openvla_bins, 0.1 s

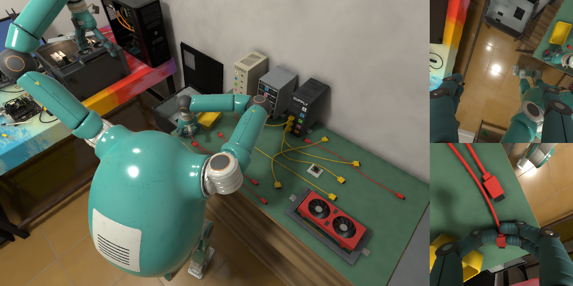R -121 -42 1206, 0 51 86, -96 25 -14, 6, tips 0 -14 129, 12 5 128, -12 13 131. L -452 -361 945, 4 62 79, 91 29 -28, 126, tips 0 75 145, 12 -74 147, -12 -74 147. Base. Camera 1722, -4 -62 -79

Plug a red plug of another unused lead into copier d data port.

127 128 127 130 122 118 0 128 125 130 128 130 130 128 131 130 128 128 128 128 128 128 255 128 128 128 128 128 128 128 128 128 128 128 128
